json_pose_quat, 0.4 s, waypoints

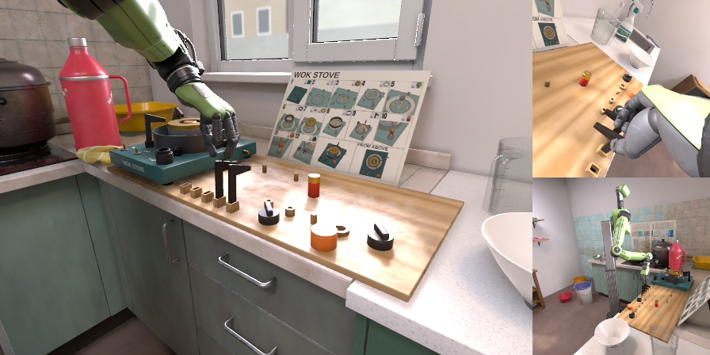R 208 -418 926, 1 0 -100, -51 -86 0, 18, tips 16 30 124, 23 63 125, 7 64 125, -10 40 66. Base. Camera -396 -550 1097, 93 6 -35, 5 -100 -2
{"arm": {"position": [0.208, -0.418, 0.926], "rotation": [0.001, 0.965, -0.263, 0.004], "gripper": 0.018, "thumb": [0.016, 0.030, 0.124], "index": [0.023, 0.063, 0.125], "middle": [0.007, 0.064, 0.125], "ring": [-0.010, 0.040, 0.066]}, "base": [0.000, 0.000, 0.000]}

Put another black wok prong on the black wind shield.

{"arm": {"position": [0.204, -0.422, 0.905], "rotation": [0.006, 0.947, -0.320, 0.014], "gripper": 0.008, "thumb": [0.015, 0.035, 0.124], "index": [0.023, 0.059, 0.125], "middle": [0.007, 0.058, 0.125], "ring": [-0.010, 0.041, 0.065]}}
